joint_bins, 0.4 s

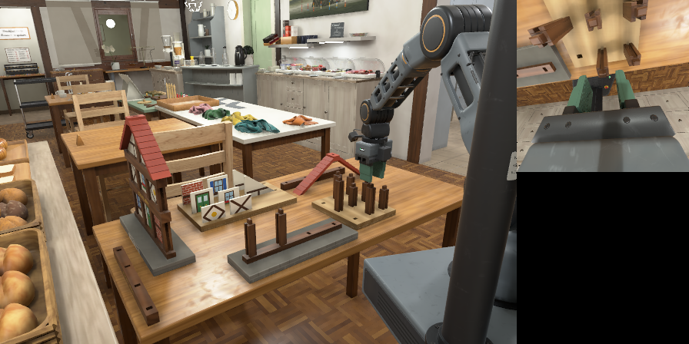R joints 0 32 99 0 49 -22, 534 2 144, 1 0 -100, 38 -93 0, 40. Torso joints 463. Base. Camera -402 496 521, 93 -16 -33, -18 -98 -4

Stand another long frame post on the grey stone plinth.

128 136 130 128 118 128 108 128 128 128 128
